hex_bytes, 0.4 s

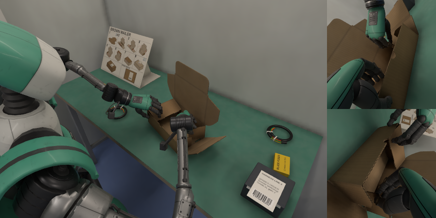R 86 610 594, 56 79 25, -48 7 87, 0, tips 17 38 124, 21 53 125, 4 49 124, -10 37 115, -28 50 109. L -77 601 690, 38 89 25, -91 32 25, 44, tips 17 -18 124, 21 -78 126, 4 -77 125, -12 -74 121, -28 -76 109. Base. Camera 668, -3 63 77, 100 5 0

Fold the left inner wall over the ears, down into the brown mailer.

800800800800800800FFF8008008008008008008008008008008008008008008008238078754BD7608E6BE48008008007FB83A7FF7FE81B7FE8008168007FF816800800800800
